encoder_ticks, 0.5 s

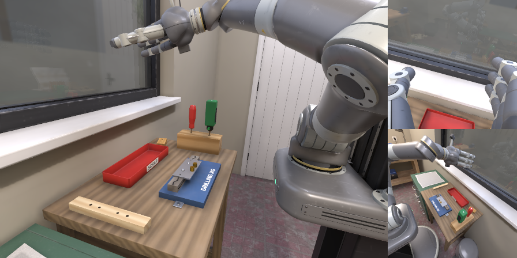R joints -85 69 -131 129 87 88 -11, 602 91 1261, 94 16 -31, 20 -97 10, 143, tips 0 -85 177, 30 82 179, 0 82 179, -30 82 179. Torso joints 674. Camera 242 616 1200, 29 -91 -29, -95 -32 5
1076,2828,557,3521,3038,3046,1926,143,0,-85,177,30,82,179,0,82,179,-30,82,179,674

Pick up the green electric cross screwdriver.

1099,2650,469,3387,2578,3135,1988,110,0,-71,176,30,60,178,0,60,178,-30,60,178,674
